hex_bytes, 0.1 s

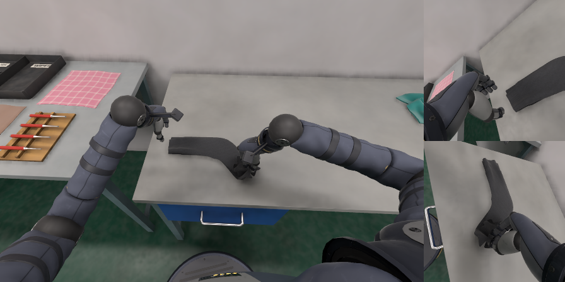R 125 529 304, 17 96 -21, -60 28 75, 0, tips 15 37 125, 21 51 126, 4 52 126, -12 47 121, -28 49 110. L -167 475 414, 0 100 3, -3 3 -100, 46, tips 15 -16 124, 21 -77 125, 4 -78 126, -12 -78 122, -28 -80 110. Base. Head -12 52. Camera 1374, 0 79 62, 100 0 0

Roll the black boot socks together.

800800800800800800FFF800800800800800800800800800800800800800800800800800800800800800840800800800800800800800800800800800800800800800800800800800800
